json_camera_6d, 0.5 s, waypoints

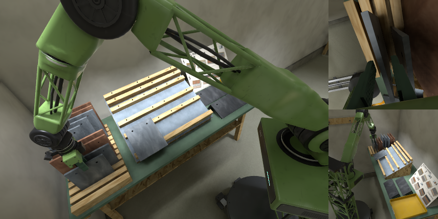R -345 248 685, 15 74 65, -51 -50 69, 30. Camera 712, -15 -74 -65
{"arm": {"position": [-0.345, 0.248, 0.685], "rotation": [-0.845, 0.441, -0.303, -0.513, -0.505, 0.694], "gripper": 0.030}}

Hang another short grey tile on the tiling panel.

{"arm": {"position": [-0.343, 0.253, 0.689], "rotation": [-0.845, 0.439, -0.305, -0.513, -0.506, 0.693], "gripper": 0.000}}
